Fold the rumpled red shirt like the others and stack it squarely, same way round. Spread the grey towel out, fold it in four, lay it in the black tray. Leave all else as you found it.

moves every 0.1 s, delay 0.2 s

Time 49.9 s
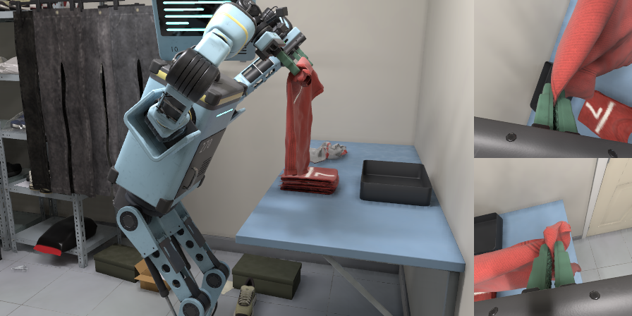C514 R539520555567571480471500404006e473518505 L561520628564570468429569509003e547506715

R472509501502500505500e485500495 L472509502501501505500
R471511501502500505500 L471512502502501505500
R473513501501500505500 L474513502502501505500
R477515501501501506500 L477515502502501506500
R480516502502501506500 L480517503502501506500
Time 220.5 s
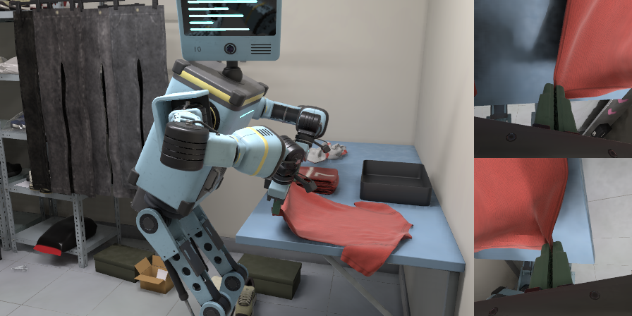C514 R528618552493591542466537414003e470554485 L549618623471591469481463409002e579577715

R489509502500500501500 L490509505500500501500
R487511503501500502500 L487510506500500502500
R485511504 L487511506501500502500
R485511503500500501500 L487511505
R485511503500500501500 L485511505501500501500e498504503
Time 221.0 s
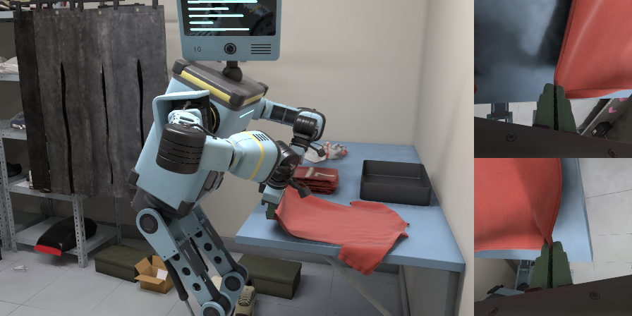C514 R522623553490590542465537414003e467556485 L543623625469590470482464409002e577581717

R485510504500500502500 L485511505501500502500
R484510505 L485510505
R483511505501500501500 L484510505500500501500
R486511504501500501500 L486511504500500501500
R490510503 L490513503
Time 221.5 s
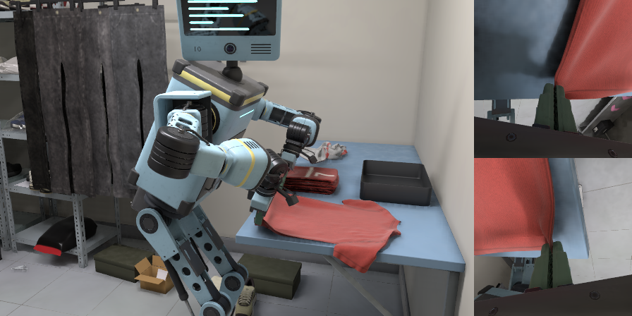C514 R514628555488590542464536414003e464558485 L536628628467590471483464408002e576583717

R495509501 L495512502
R497507500 L498509501
R499504500 L499505500
L499502500
R500500500
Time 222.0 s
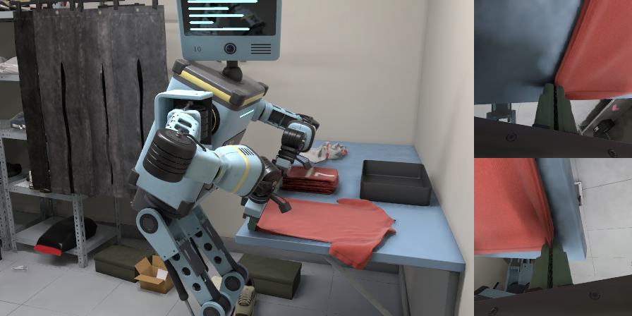C514 R510633556487589543464536414003e462560485 L532634629466590471483464408002e574588718

hold
hold
hold
R500500500500500500515 L500500500500500500516
hold
hold
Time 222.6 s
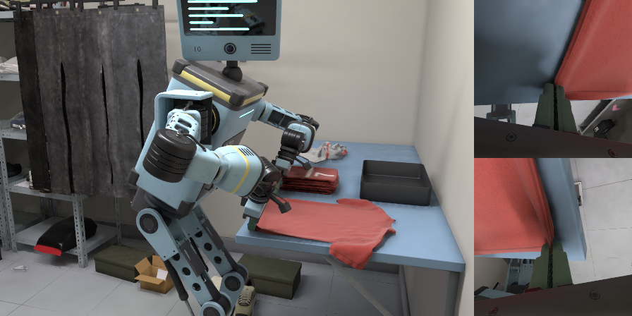C514 R510633556487589543464536414009e462560485 L532634629466590471483464408010e574588718

hold
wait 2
R501493496500500500503 L503492503500500499503
R503484492500500500510 L506483506501500499510
R506475490 L509474506502501498500
R509470490499500500515 L511469505503501497515
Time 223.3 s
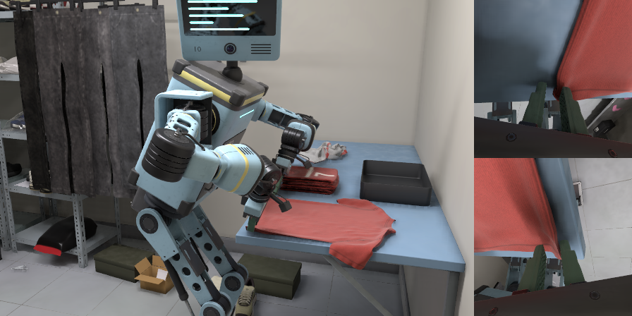C514 R511629555488589543464536414028e460559485 L533630630467590472483465408028e574585719

R513468493498499499500 L512468502503502496500
R516469497498499499517 L512469499503503495516e512474488
R519470500496498499500 L513469497504503495500
R520471502494496499517e528483499 L513470496505504494516
R522472504493495498500 L515471495505505493500
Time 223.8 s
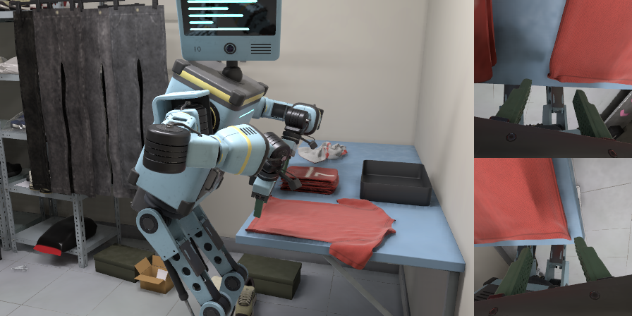C514 R518612552488591539466533412058e463555485 L540613631473594478476472407058e580572715

R525473507491494498516 L516472494505505492516
R527474510490493498500 L516473494505506492500
R529475512489492497516 L517474493506507491516
R532476516487491497500 L518475490507508490500
R533478518486491497509 L518477489507508490509
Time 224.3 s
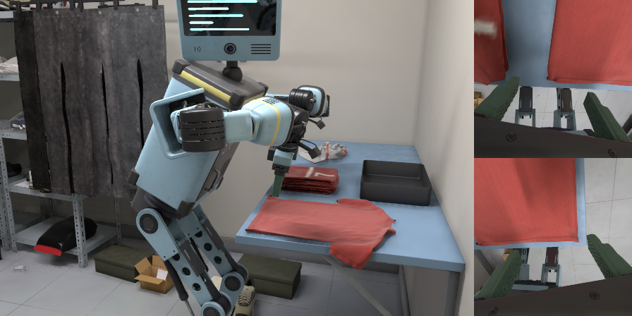C514 R532598556488597521479518404102e486543488 L549598628486599490463486408101e585559703

R528482517488492497500 L515482491505506491500
R522487514491494497500e531480522 L511487493504505493500
R511494508 L505494495
R503498502499499499500
hold
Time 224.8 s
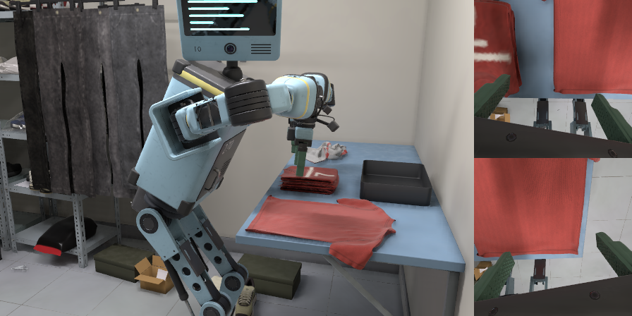C514 R545589564491600500491500400110e506532500 L555589623500600500452500412110e586549692

L500500500
R500501502500500500494 L502500501500500499494
R498502508500501500500 L508502500500499499500
R495503515500502500488 L516504498500498500486
R492506524500503500500 L525506497500497500500
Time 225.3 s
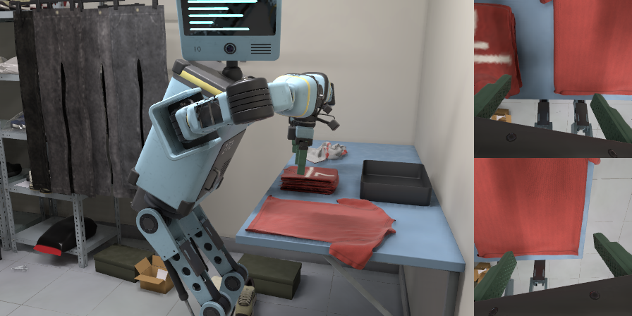C514 R544590565492600500491500400104e507532500 L557589623501600500453500412104e586550693

R491508532501504500489 L532508497500496500488
R490510535501504500500 L534510497500496500500
R491511534500504500488e523495521 L534510497500496500489
R491511533500504500500e523495523 L532511496500497500500
R492512533501503500490e522497523 L530512496499497499490
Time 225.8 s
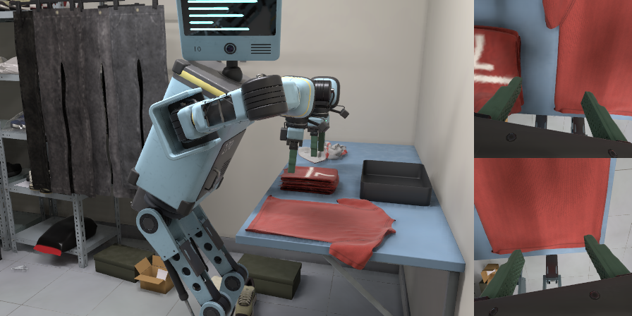C514 R540594581492600501484500401069e518530509 L573594621500600500459500409069e586553696

R493513533501503500500 L529512495499497499500
R494514532501503500493 L528513496500496500494e500503498
R495514532501503500500 L527514495500497500500
R495516531500503500494 L526515495500497499495
R496518531500502499500 L525516495500497499500
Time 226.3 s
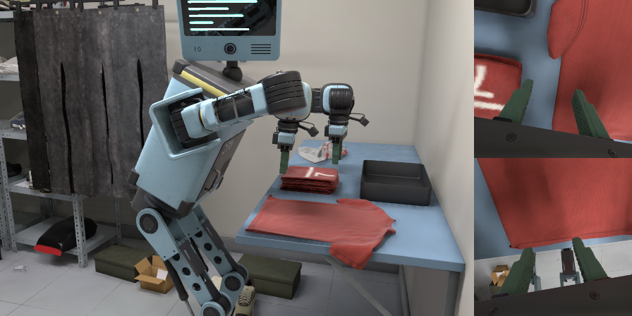C514 R536601599491600502478500402051e531530524 L589601619500600500464500407053e586556695

R497519531501502499493 L524516495500497499494
R497520530501503499500 L523517495500498500500
R498521529500502499493e516508533 L523518495500498500495
R499522529500502498500e514507535 L522520495500498500500
R499522528500502498497 L520520496499498499497
